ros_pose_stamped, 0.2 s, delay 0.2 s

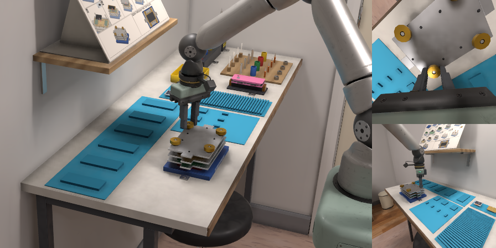R 548 -135 82, 0 0 -100, 51 86 0, 27. Camera 67 1387 839, 28 -86 -43, -94 -33 5
pose: {position: {x: 0.5479, y: -0.1348, z: 0.0817}, orientation: {x: -0.266, y: -0.964, z: 0.002, w: 0.001}}
gripper: {position: 0.0272}

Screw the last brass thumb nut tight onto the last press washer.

pose: {position: {x: 0.5478, y: -0.1339, z: 0.0816}, orientation: {x: -0.649, y: -0.761, z: 0.001, w: 0.002}}
gripper: {position: 0.0212}
